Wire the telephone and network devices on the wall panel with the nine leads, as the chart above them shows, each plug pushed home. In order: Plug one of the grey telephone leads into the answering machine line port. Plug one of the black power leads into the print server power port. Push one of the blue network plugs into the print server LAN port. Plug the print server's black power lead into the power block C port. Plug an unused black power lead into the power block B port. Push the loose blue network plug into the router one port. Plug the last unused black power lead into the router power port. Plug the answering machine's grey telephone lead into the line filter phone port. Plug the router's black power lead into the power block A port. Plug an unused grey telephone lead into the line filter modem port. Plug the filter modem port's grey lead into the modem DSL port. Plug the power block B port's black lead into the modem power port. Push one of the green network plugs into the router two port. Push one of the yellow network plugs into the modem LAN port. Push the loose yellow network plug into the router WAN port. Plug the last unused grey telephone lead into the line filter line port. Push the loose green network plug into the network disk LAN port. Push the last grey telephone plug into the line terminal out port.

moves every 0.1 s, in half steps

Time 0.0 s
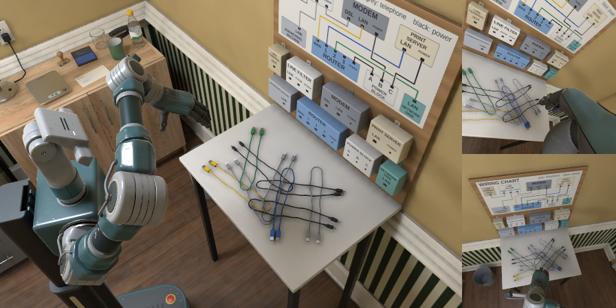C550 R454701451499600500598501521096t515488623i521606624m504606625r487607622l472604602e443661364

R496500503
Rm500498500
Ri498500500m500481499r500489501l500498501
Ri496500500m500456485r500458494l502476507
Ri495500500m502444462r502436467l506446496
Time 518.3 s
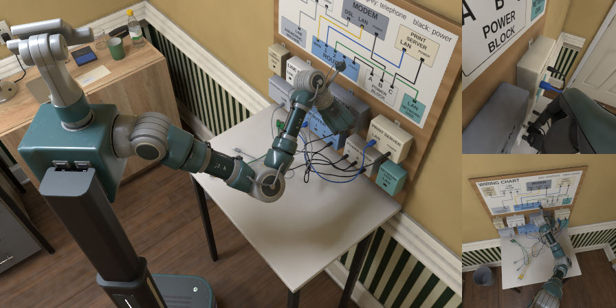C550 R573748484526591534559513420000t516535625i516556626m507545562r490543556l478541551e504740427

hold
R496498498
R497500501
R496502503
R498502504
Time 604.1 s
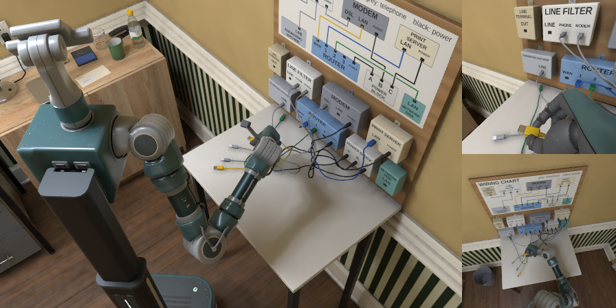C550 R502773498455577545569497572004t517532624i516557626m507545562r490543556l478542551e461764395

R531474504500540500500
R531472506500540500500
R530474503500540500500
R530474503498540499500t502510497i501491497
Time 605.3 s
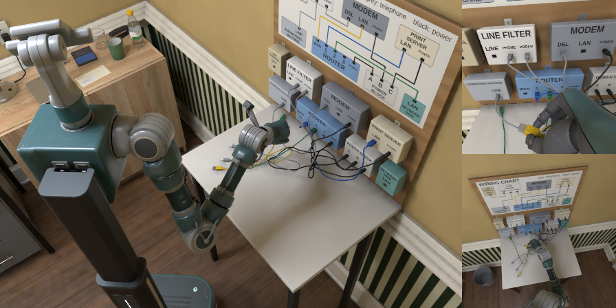C550 R515764500483577561595498530004t519533624i516558626m507545562r490543556l478542551e454770408

hold
hold
hold
R512490499500516500500e515496501
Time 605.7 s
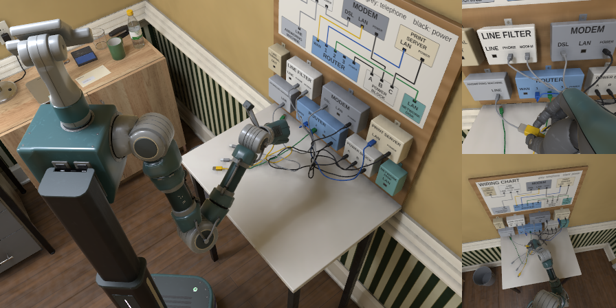C550 R515764500483577561595498530004t519533624i516558626m507545562r490543556l478542551e454770408

R525478499500532500500e517500515
R529472498500538500500e512506536
R529472500500540500500e506510554
R529474498499540502500t500511496i502489496
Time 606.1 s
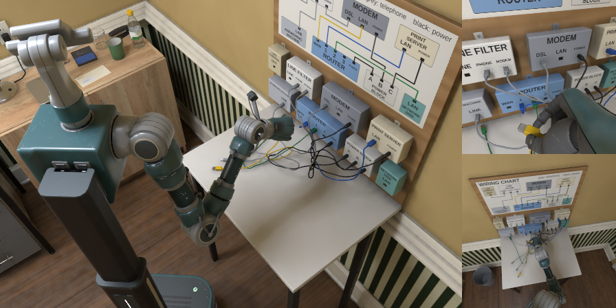C550 R523759500500577563600498502004t519533624i516558626m507545562r490543556l478542551e456771414

R531474495499540502500t500513496i502487495
R533472491498540499500t500515495i502485494e506506567
R534472489498540499500t500517494i503483493e503504572
R532474489499540502500t500515495i503486494e509500566
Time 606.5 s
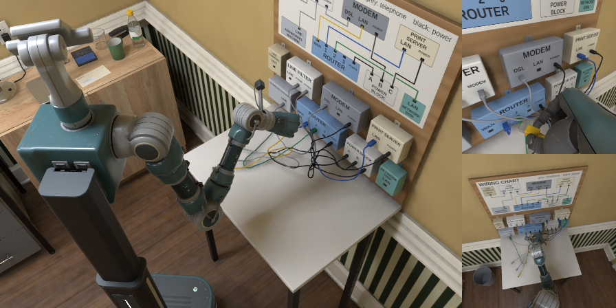C550 R531753498518578560596499473003t519533624i516557625m507545562r490543556l478542551e457773427

R532474484499540502500t500513496i502488496e518494555
R533472478500540500500t499509497i501491497
R533474471500540500500
R534474470500540500500t499510497i502489496
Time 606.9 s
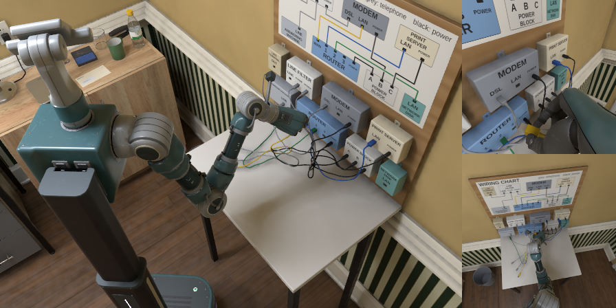C550 R539748493534578553585499447004t518533624i516558626m507545562r490543556l478542551e460771438

R538474467500540500500
R544478468499540502500t500512496i502487495e538482536
R550484473499538502500t500509498i502490497e542478533
R552498493500534500500
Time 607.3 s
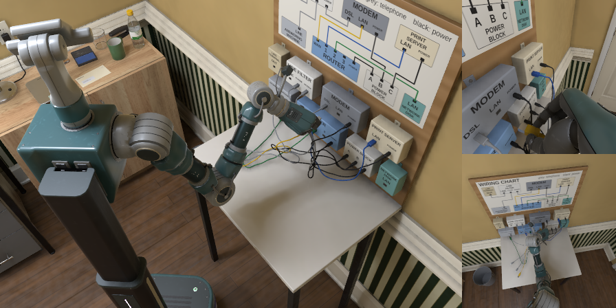C550 R550744487546578542567500425004t518533624i516558626m507545562r490543556l478542551e467768446

R547514513500528500500
R540518523498518499500t499511497i501489497
R534512522498510499500t499510497i501490497
R525506516
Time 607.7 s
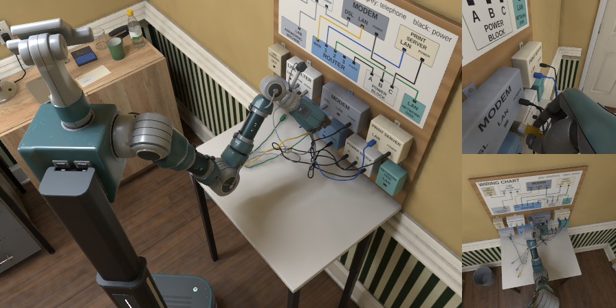C550 R559748492551579535557499418004t518533624i516558626m507545562r490543556l478542551e471764453

R518502513t500509497
R508500506
hold
hold
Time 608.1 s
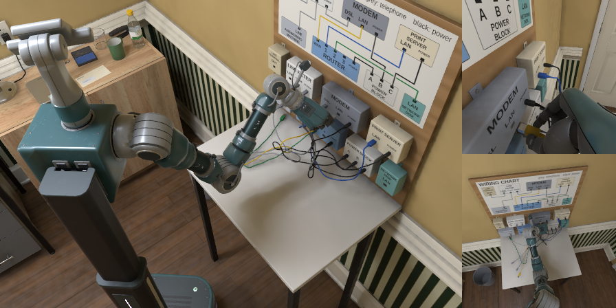C550 R561748493551579535557499418004t518533624i516558626m507545562r490543556l478542551e472763454

hold
hold
hold
R497498496
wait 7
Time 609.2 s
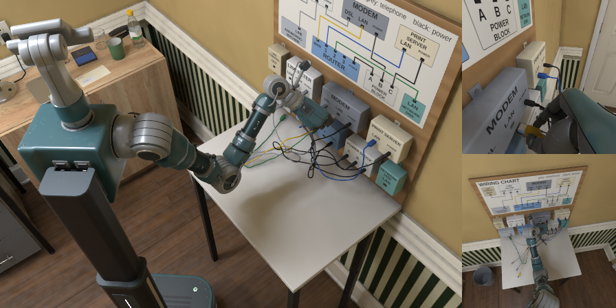C550 R561748493551579535557499418004t518533624i516558626m507545562r490543556l478542551e472763454

hold
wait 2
R500496500493498501500
R504496502484496501500
R505494503481494502500
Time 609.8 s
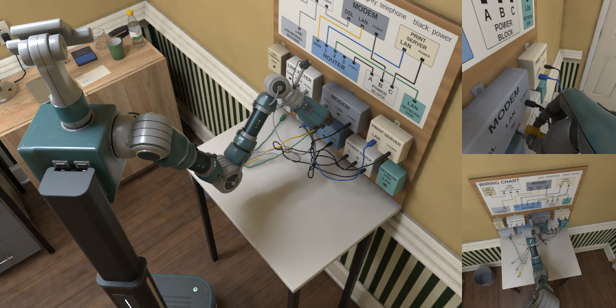C550 R561748493550580533558497419004t518533624i516558626m507545562r490543556l478542551e474763454

R505496503482496500500
R505496504488496501500
R505498504496498500500e514492498
hold
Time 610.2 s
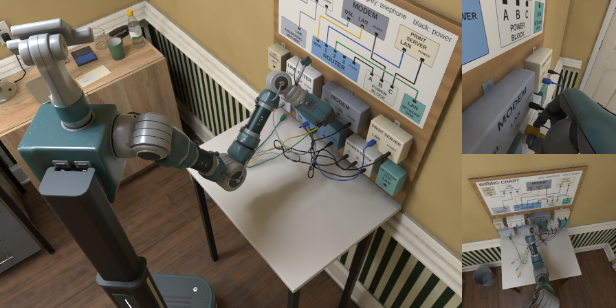C550 R563748494549583526560489421004t518533624i516558626m507545562r490543556l478542551e477761454

hold
hold
hold
R498498499
hold
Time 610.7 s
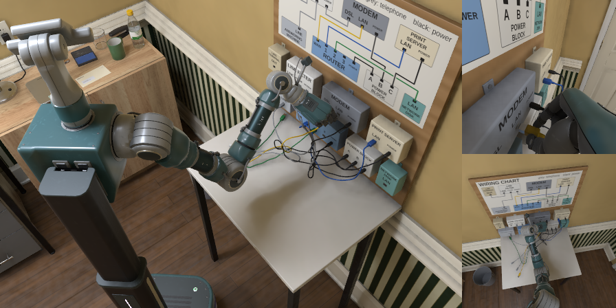C550 R563748494549583526560489421004t518533624i516558626m507545562r490543556l478542551e477761454

hold
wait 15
R498498499497500501500
R498498499496500503500
R502498501
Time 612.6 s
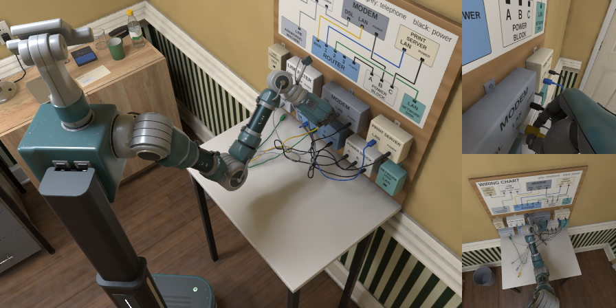C550 R563748495548584524560488421004t518533624i516558626m507545562r490543556l478542551e478760454

R502498501
R504498502
R502498501
R500498500
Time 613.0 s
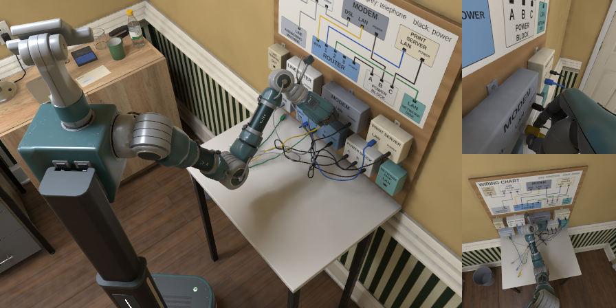C550 R564748495548584524560488421004t518533624i516558626m507545562r490543556l478542551e478760455

hold
hold
R498498499
hold
Rt500510497i502488495
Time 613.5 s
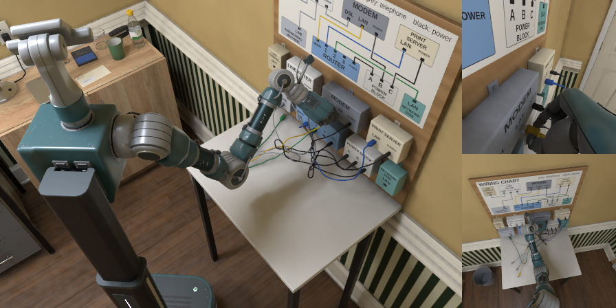C550 R564748495548584524561488421004t518533624i516558626m507545562r490543556l478542551e478759455

Rt500511497i502487495
Rt500509497i502490496
hold
hold
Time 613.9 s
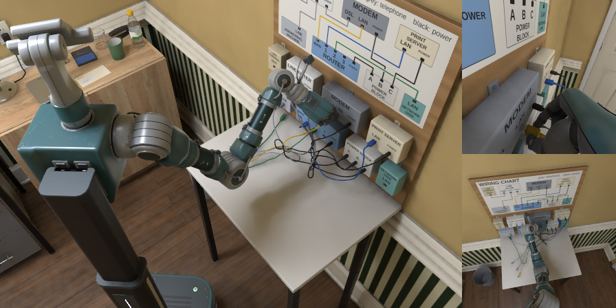C550 R565748495548584524561488421004t518532624i516557625m507545562r490543556l478542551e478759455

hold
hold
hold
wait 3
R500498500
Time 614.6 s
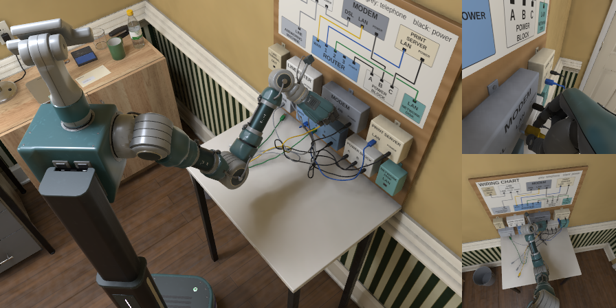C550 R565748495548584524561488421004t518532624i516557625m507545562r490543556l478542551e478759455

R501498503
Rt500511498i501489497
Rt501513497i502487496
Rt501515496i503485495
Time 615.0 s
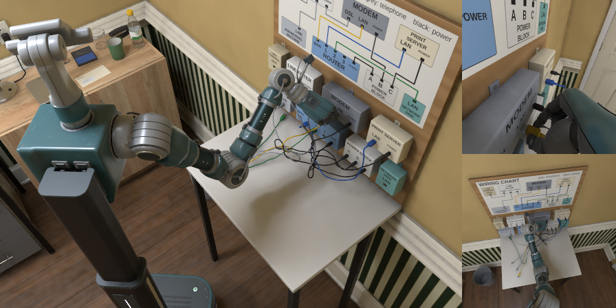C550 R565748496548584524560488421004t517533624i516558626m507545562r490543556l478542551e479759456

Rt501516494i503482493
R500498500t502518494i504480492
Rt502520492i504478490
hold
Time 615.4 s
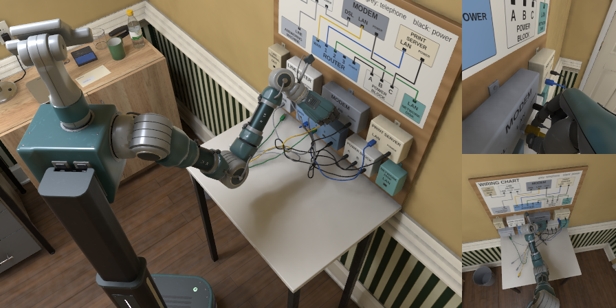C550 R565748496548584524560488421003t518534624i520558626m507545562r490543556l478542551e479759456

Ri500477490
Ri503479491
hold
hold
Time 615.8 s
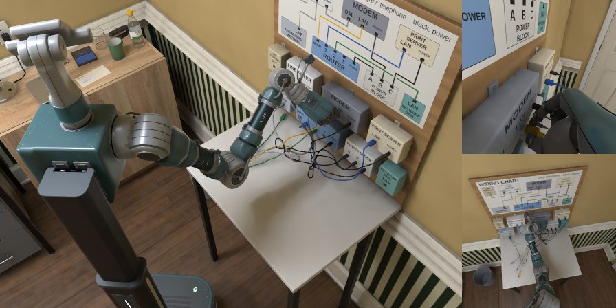C550 R565748495548585524560489421003t519533624i524557626m507545562r490543556l478542551e479759456

Ri497477489
R501498503
R503498504498500499500t502520493
R502498501t505516495i503483494
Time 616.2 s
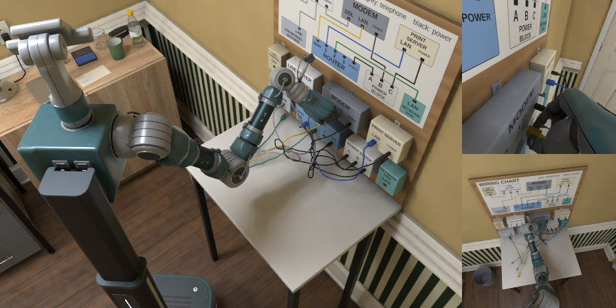C550 R565747496548585524560488421003t517533624i516557625m507545562r490543556l478542551e479759456

Ri503484494
Rt504519494i503482493
Rt504521493i503480491
hold
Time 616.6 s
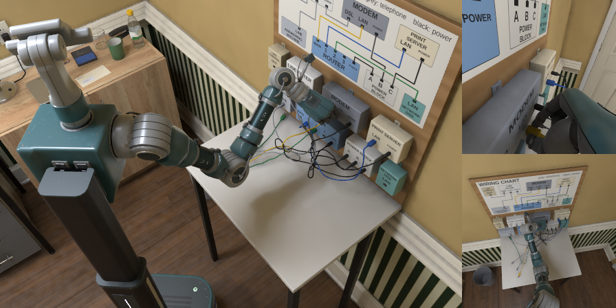C550 R565748496548585523560488421003t519533624i524557626m507545562r490543556l478542551e479759456

Ri501478490
Rt498517493i493485493
Rt498511496i494493497
Rt500511496i497490496m500500501l500500501
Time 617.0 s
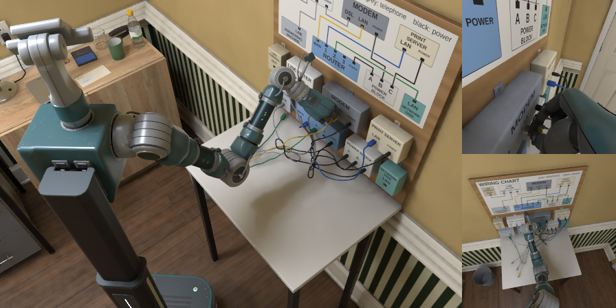C550 R566747497548584524560488421000t515540622i521549623m507545562r490543556l478542551e479758456

Rt500498502i495503502m499498512r500497510l501497509
Rt500500502
R498506499i498502502
R501506503t501505500r500500503
